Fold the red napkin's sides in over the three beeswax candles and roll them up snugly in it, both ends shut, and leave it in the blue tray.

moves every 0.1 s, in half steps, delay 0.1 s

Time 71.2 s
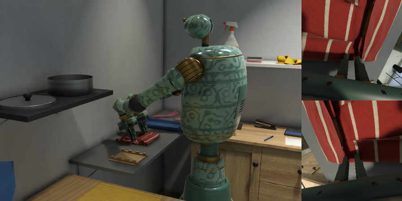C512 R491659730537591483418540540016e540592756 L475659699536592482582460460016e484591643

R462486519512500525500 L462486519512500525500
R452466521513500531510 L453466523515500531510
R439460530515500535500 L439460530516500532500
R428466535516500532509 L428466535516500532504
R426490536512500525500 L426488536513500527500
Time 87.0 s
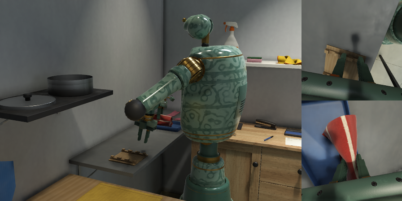C512 R513648774485593467460464416022e593587793 L488647659481598508588521457029e484585583

R523522542493500504500
R520522541498500501500
R519522538505500497500
R516520532513500494500
R511516523513500494500
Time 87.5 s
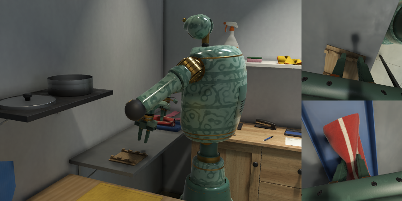C512 R519656786485593467460464416022e597587793 L488647659481598508588521458029e484585583

R507510514511500495500
hold
hold
R502502499
hold
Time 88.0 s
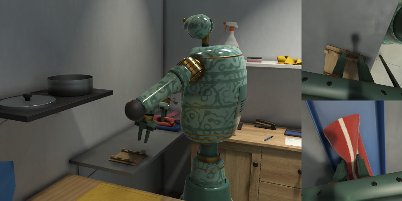C512 R520657788487595471460469414022e597587793 L488647659481598508588521458029e484585583

hold
hold
R502502499500500500510
R503500501500500500514
R502496504
R503488505500500500503
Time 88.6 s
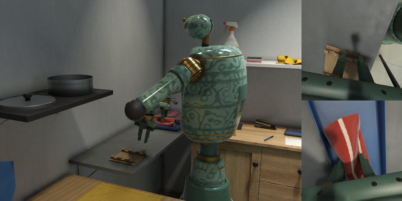C512 R520657789487595471460469414036e597587793 L488647659481598508588521458029e484585583

R504482507
R503478505500500500503
R502476504504500498500
R502474504507500496507
R500466500512500497500
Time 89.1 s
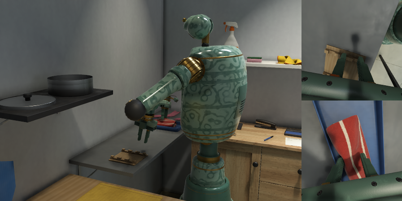C512 R521652790488595472460470414043e598585795 L488647659481598508588521458029e484585583

R497456495513500494507
R489452478513500494500
R482452464513500494507
R480456454511500495500
R476460452509500496500
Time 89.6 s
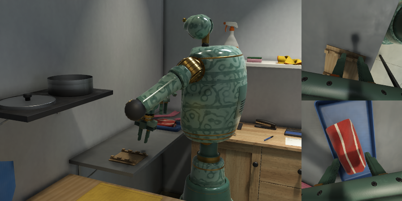C512 R518641786493598484459482411064e595581797 L488647659481598508588521458029e484585583

R481470461507500496500
R488478475505500497500
R496488487
R500496496500500500503
hold
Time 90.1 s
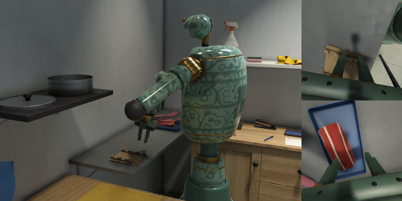C512 R514633777496599490458489410064e588580797 L488647659481598508588521458029e484585583

R500500500
hold
hold
hold
hold
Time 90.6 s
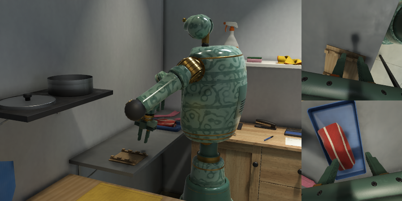C512 R514634777495599490458489410067e588580797 L488647659481598508588521458029e484585583

hold
hold
hold
hold
hold
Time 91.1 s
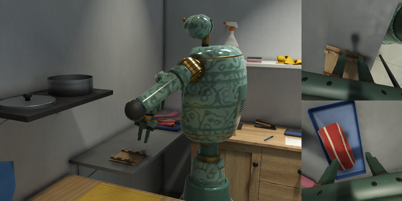C512 R514634777495599490458489410067e588580797 L488647659481598508588521458029e484585583

done
